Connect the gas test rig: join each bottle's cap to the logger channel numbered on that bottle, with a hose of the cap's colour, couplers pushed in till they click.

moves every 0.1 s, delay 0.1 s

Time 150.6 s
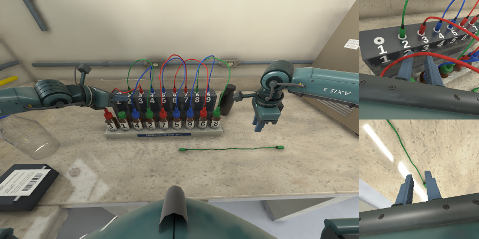C542 R576586333520597510518486597023e621529279 L441570364543550575586501450023e373529263

L512500522
L511499519
L508500514
L504500508
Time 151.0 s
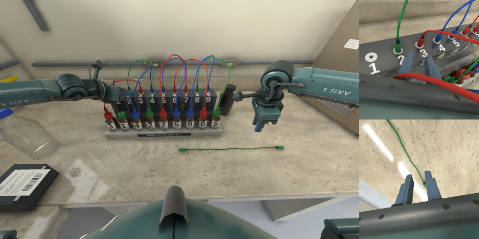C542 R576586333520597510518486597023e621529278 L446570373543550575586501450023e378527272

L501500503
hold
hold
L502501503
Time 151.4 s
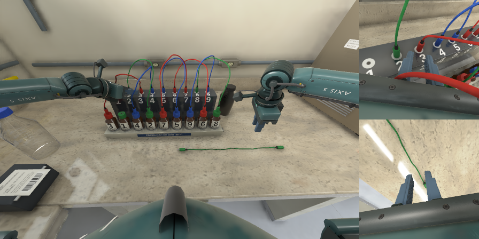C542 R576586333520597510518486597023e621529279 L447570375543550575587501450023e380527274

L504503507
L507505512
L508505514
L508505514
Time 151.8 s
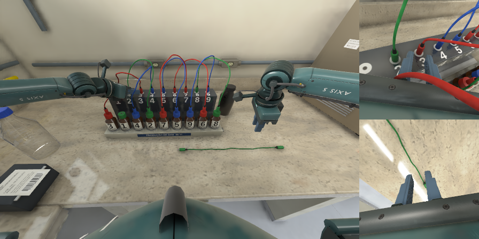C542 R576586333520597510518486597023e621529279 L449571378543550575587501450023e382527277

L507503512
L505502509e509496509
L504501506e507497507
L502500504
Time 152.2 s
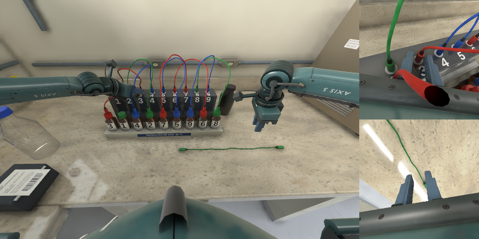C542 R576586333520597510518486597023e621529278 L452573383543550575586501450023e386527282

hold
hold
hold
L500500500500500500477
hold
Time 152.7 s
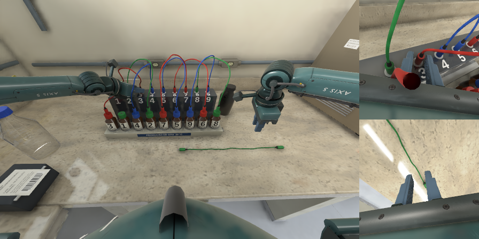C542 R576586333520597510518486597023e621529279 L452573384543550575586501450023e386526283

hold
hold
hold
hold
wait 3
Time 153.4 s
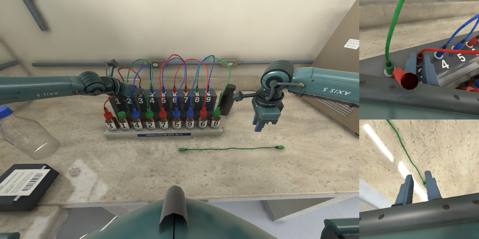C542 R576586333520597510518486597023e621529279 L452573384543550575586501450012e386526283

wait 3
L500499500498500501500
L500500500497500502500
L500504500498500502500
L500508500498500502500
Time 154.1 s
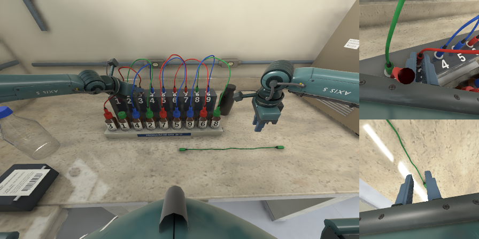C542 R576586333520597510518486597023e621529278 L452573384543552574586501450012e387525283

L499513501
L499519501496500501500
L499524501495499502500
L499528501
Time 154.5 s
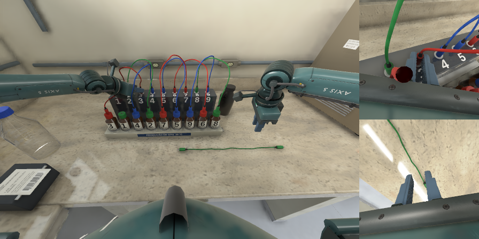C541 R576586334520597510518486597023e621530279 L452573385543552574586501449012e387526285

hold
L499528500
L499528500
hold
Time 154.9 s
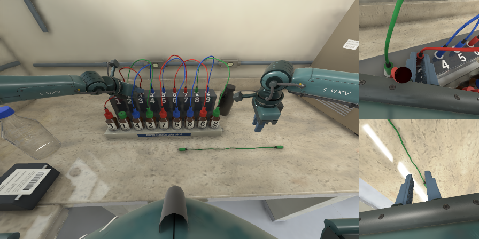C541 R576586334520597510518486597023e621530280 L452573385543551575587501450012e387526285

L499526500
L499520500494500502500
L499512500496500502500
L499505500498500501500
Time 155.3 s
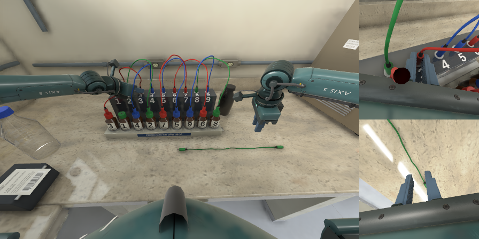C541 R576586334520597510518486597023e621530279 L452573385543551574586501450012e387526285

L499499499500500501500
L499497499501500500500e500496499
L500495500
hold
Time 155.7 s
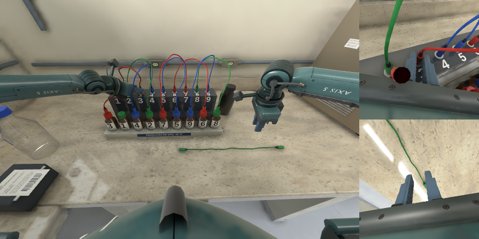C542 R576586333520597510518487597023e621529278 L452573384543552574586501450012e387525283

hold
L499495499501500500511
hold
hold
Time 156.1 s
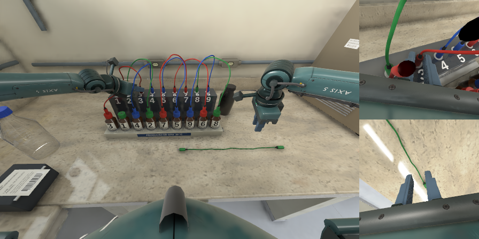C542 R576586333520597510518486597023e621529278 L452571384543551575586501450022e387525283

hold
hold
L500500500
L499499499
